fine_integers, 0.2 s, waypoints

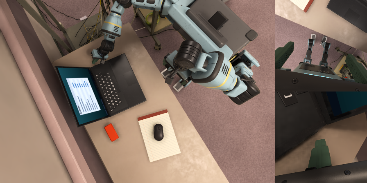R 660 -443 24, 65 -19 -73, 65 -36 67, 0. L 429 48 502, 0 0 -100, 0 -100 0, 110. Camera 692 103 1225, -11 -13 -98, -76 65 0
65974,-44279,2440,21171,13343,6522,0,42922,4805,50180,31408,17,18,11000

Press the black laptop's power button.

66465,-43394,1840,21154,13346,6516,0,42964,4813,50158,31403,11,9,11000
